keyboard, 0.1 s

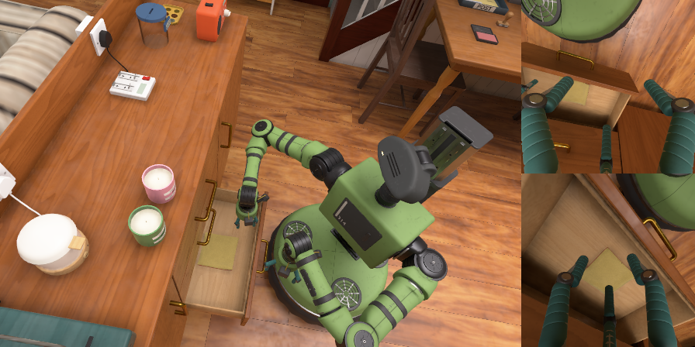R 100 1218 549, 5 100 1, 94 -4 -34, 63. L 221 1070 317, 0 100 0, 60 0 -80, 102. Camera 1383, 11 83 54, 99 -13 0

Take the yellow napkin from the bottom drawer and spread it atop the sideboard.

R> a2 f8 s3 q4 x6
